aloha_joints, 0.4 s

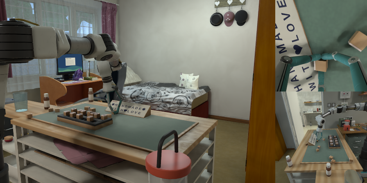R joints 91 4 -118 41 -81 64 88, 745 -11 28, 24 -8 -97, -62 76 -22, 20, tips 0 -7 200, 6 3 200, -31 18 202. Torso joints 489. Base. Camera -362 -863 398, 84 52 -17, 53 -85 0
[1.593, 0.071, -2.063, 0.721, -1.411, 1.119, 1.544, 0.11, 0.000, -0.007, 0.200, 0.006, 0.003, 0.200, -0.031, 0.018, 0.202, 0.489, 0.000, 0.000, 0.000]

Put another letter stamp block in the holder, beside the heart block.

[1.606, 0.074, -2.060, 0.728, -1.407, 1.129, 1.544, 0.03, 0.000, -0.004, 0.200, 0.002, 0.003, 0.199, -0.027, 0.016, 0.202, 0.489, 0.000, 0.000, 0.000]
